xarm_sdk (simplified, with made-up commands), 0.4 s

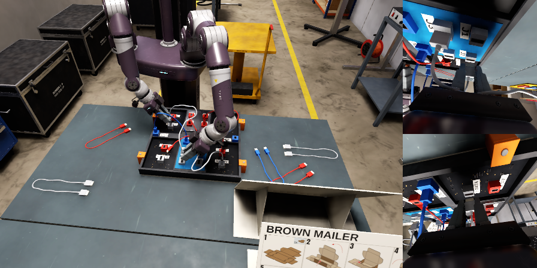R 284 142 89, -15 56 -81, -96 -27 -1, 23. L 470 315 101, 18 -61 -77, 96 27 1, 23. Base. Camera 1063 604 837, -68 -26 -69, -35 94 0
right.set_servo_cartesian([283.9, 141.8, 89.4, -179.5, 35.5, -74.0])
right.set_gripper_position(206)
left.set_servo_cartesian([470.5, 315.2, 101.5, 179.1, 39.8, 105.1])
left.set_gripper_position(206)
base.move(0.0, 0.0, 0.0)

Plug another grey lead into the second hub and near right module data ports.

right.set_servo_cartesian([284.3, 139.4, 79.1, -180.0, 34.9, -74.8])
right.set_gripper_position(0)
left.set_servo_cartesian([471.5, 311.8, 91.8, 179.8, 39.9, 104.6])
left.set_gripper_position(4)
